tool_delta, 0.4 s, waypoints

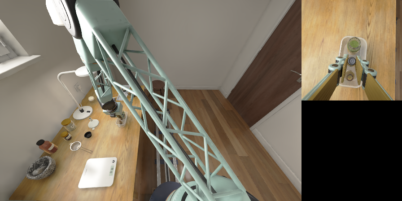R -281 753 582, 0 93 37, 100 0 -1, 22. Base. Camera 1600, 0 69 73, 100 0 0

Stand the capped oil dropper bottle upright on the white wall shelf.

R517500457500499500479
